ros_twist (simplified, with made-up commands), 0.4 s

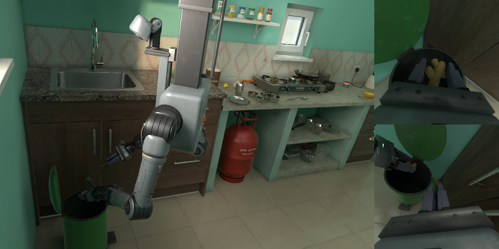R 421 -169 541, 71 41 -57, 70 -53 48, 11. L 478 8 421, 75 -38 -54, -41 -91 6, 51. Base. Camera -170 1155 1481, 11 -90 -41, -97 -18 13

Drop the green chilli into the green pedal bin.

right_twist: {linear: {x: -0.061, y: -0.023, z: -0.057}, angular: {x: -0.07, y: -0.03, z: 0.15}}
right_gripper: {position: 0.009}
left_twist: {linear: {x: 0.016, y: -0.012, z: -0.111}, angular: {x: 0.00, y: -0.01, z: -0.01}}
left_gripper: {position: 0.083}
cmd_vel: {linear: {x: 0.000, y: 0.000}, angular: {z: 0.000}}
